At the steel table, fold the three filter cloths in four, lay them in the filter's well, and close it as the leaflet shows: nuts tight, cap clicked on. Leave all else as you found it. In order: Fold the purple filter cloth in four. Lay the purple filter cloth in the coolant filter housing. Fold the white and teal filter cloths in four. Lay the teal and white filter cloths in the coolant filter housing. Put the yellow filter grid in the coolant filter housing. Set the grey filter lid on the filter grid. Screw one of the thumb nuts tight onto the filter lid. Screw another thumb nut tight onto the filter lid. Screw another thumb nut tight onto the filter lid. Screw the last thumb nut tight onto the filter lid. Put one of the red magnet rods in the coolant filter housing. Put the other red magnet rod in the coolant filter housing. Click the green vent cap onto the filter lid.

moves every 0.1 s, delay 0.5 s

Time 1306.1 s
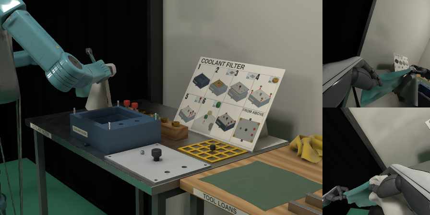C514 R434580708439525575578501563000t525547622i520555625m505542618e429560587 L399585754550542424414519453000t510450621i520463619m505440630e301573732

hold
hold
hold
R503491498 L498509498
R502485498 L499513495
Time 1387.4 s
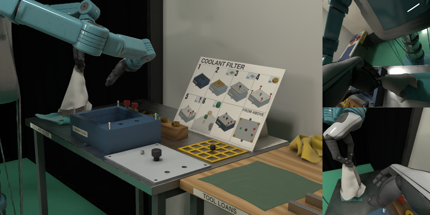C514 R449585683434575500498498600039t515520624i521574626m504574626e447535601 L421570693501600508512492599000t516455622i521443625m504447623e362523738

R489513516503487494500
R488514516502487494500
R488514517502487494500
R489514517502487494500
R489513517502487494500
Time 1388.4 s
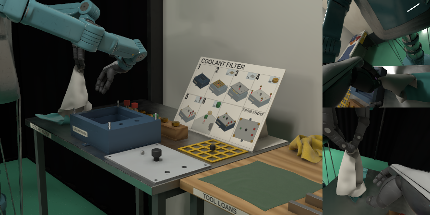C514 R439597700458588477450499587041t515519624i521575626m504575626e438537635 L421570692501600508512492599000t516455622i521443625m504447623e362523738

hold
hold
hold
hold
hold
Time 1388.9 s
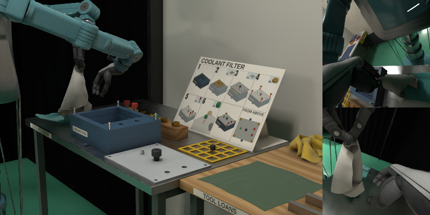C514 R436601705466591475441500581041t515519624i521575626m504575626e432536644 L421570692501600508512492599000t516455622i521443625m504447623e362523738

R493506499497496497500
R486512497495493493500
R482515496495491491500
R483515496496492492500
R488512496497495495500
R493509496e503502496
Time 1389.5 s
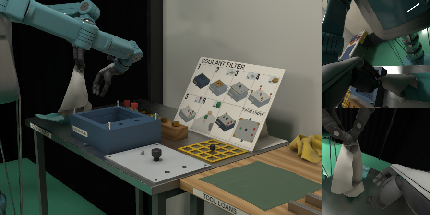C514 R436601705466591475441500581041t515519624i521575626m504575626e432536644 L421570692501600508512492599000t516455622i521443625m504447623e362523738

R496509496e503501494
R496509495e502504494 L500500500
R496508495
R496507496
R497505498
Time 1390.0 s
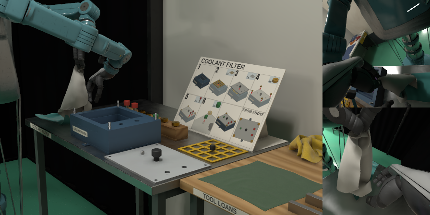C514 R429608702481592465432514572041t515519624i521575626m504575626e432538642 L421570692501600508512492599000t516455622i521443625m504447623e362523738

hold
hold
hold
hold
Rt500503500i500497500m500498500
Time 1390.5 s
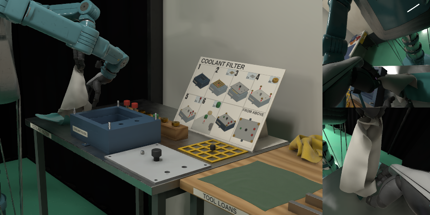C514 R427612700482592465432514572041t515519624i521575626m504575626e433540640 L421570692501600508512492599000t516455622i521443625m504447623e362523738

Rt500507499i500494499m500497499
Rt500504500i500496500m500496500
Rt500505499i500496499m500497499
Rt500500501i500499500m500498500
Rt500503500i500497500
Rt501509498i500494499m500497499
Rt501512497i500491498m500496499
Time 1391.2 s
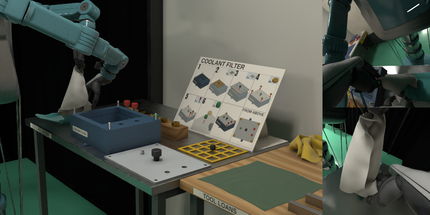C514 R426613700481592465432514572039t515520624i521574626m504574626e433541639 L421570693501600508512492599000t516455622i521443625m504447623e362523738

R499500500t501514497i500490498m500494499
hold
Rt500508498i499494499m500495499
Rt500506498i499495499m500496499
Rt500506498i500495498m500495499
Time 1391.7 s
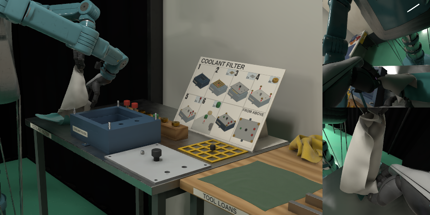C514 R426613700482592465432514572023t516529623i521566625m504569625e433541639 L421570693501600508512492599000t516455622i521443625m504447623e362523738

Ri500495499
R499501500t501506498m500497500
Rt501506498i500494498m500498500
Rt501507498i500494498m500498500
Rt501508498i500493498m500498500
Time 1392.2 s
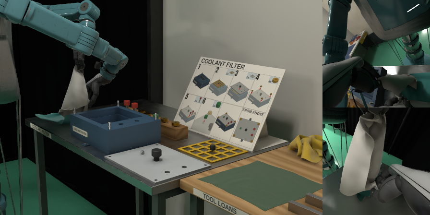C514 R426613700482592465432514572003t516541621i520556623m504562623e433541639 L421570693501600508512492599000t516455622i521443625m504447623e362523738

Rm500498500
Rt500508497m500498500
Rt501509497i499491497m500498500
Rt501509497m500498500
hold
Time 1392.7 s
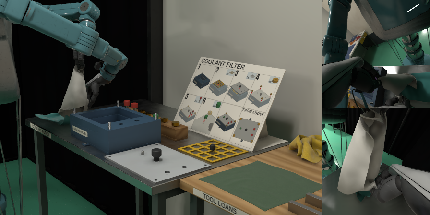C514 R426613700482592465432514572000t516542621i521556623m504558623e433541639 L421570693501600508512492599000t516455622i521443625m504447623e362523738

R499500500t501510497i499490497m500498500
hold
R500500500t501510496m500498499
Rt501511496i499489496m500497499
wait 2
Rt502512495
Ri500488495
hold
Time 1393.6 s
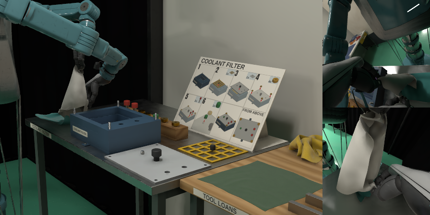C514 R426613700482592465432514572000t515543622i521555625m504554623e433541639 L421570693501600508512492599000t516455622i521443625m504447623e362523738

R503500500501501499500
R508499501503502498500
R513498501505502497500i498489496m500499500
R514499501505502497500
R513499500505503497500
R513499501505503497500i499488496
R513499501505503497500
R514500501505503497500i499488495
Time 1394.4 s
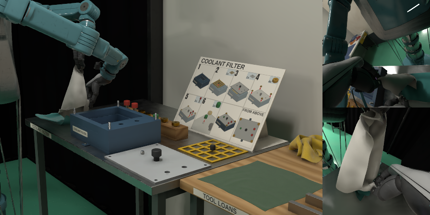C514 R427613700482593467433514573000t516543622i522555625m504552623e434541638 L421570693501600508512492599000t516455622i521443625m504447623e362523738

R513499501505502497500t502513496i499488495m500499500
R513499500505502496500
R510499500504502497500
R505500500t502513495i499486495m500498499
hold
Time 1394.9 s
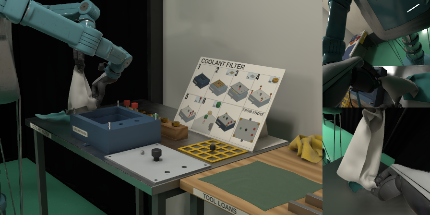C514 R435612701486596476438510577000t515543622i521555625m504552623e437540633 L421570693501600508512492599000t516455622i521443625m504447623e362523738

hold
Rm500498500
hold
Ri497486494
hold
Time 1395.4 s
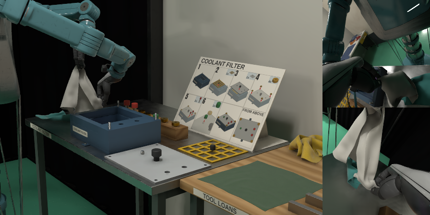C514 R440612702490598484441507580000t515544623i522556626m504551623e439540630 L421570692501600508512492599000t515455622i521443625m504447623e362523738

Rt502513495
hold
hold
Ri498485494
hold
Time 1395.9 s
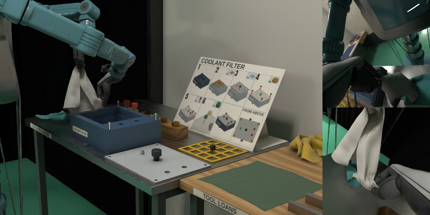C514 R440612702490598484441507580000t515544623i523555626m504550624e439540630 L421570693501600508512492599000t515455622i521443625m504447623e362523738

hold
hold
Rm501498499
hold
hold
